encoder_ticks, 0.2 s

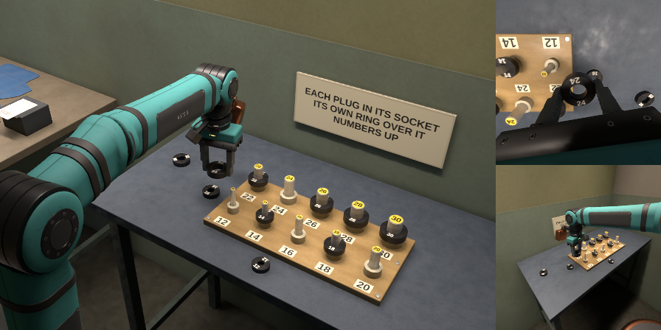R joints -6 0 99 0 81 -4, 656 62 96, 0 1 -100, -16 99 1, 52. Camera -194 -516 830, 71 41 -58, 50 -86 0
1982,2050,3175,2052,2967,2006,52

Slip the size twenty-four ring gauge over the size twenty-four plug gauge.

2043,2078,3129,2049,2980,2001,47
